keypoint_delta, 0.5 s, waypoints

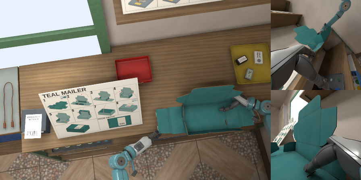R 405 1364 380, -83 54 -13, -44 -50 75, 72, tips 21 5 123, 21 92 125, 4 92 125. L 70 1412 191, 38 87 32, -66 50 -56, 96, tips 15 12 123, 22 -103 125, 5 -96 126. Base. Camera 2196, 0 95 31, 100 0 0

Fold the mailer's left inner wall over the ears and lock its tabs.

R499512498510512493495497511t488485496i500500500m500500500 L548432530498501500499502500t500500500i500495498m499483498 B500500500
